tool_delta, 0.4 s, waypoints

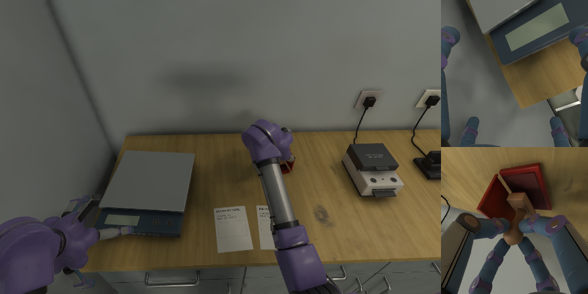R 212 621 634, 40 71 59, -70 -19 69, 25, tips 0 -24 179, 22 0 179, 0 21 178, -24 1 178. L -362 639 299, -12 88 47, 97 0 24, 195, tips 0 110 179, 110 0 179, 0 -110 179, -110 0 179. Camera 713, 0 70 72, 100 0 0

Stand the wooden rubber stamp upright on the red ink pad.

R502496500501500500485t500513494i482498491m500485492r518496491 L500500500
